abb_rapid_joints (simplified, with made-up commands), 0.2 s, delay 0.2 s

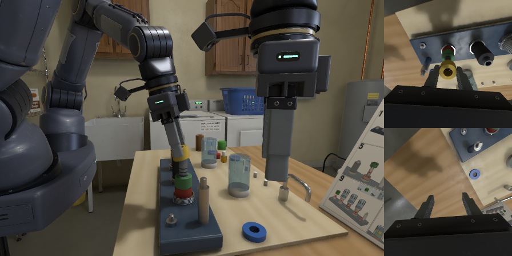R joints -5 30 -44 78 4 68 -2, 470 -452 204, 0 0 -100, 53 85 0, 63. L joints -59 58 -5 75 -19 53 44, 404 -230 161, 23 -9 -97, 37 93 0, 37. Torso joints 572. Base. Camera 315 -646 280, 27 95 -17, 96 -27 0
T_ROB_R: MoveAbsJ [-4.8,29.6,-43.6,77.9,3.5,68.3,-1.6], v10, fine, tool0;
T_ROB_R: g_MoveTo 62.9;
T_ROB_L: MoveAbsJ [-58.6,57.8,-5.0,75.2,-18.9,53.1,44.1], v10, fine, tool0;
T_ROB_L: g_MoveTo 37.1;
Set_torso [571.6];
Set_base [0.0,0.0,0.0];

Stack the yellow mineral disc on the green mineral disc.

T_ROB_L: MoveAbsJ [-53.3,63.9,-1.0,62.2,-14.0,67.7,37.5], v300, fine, tool0;
T_ROB_L: g_MoveTo 27.7;
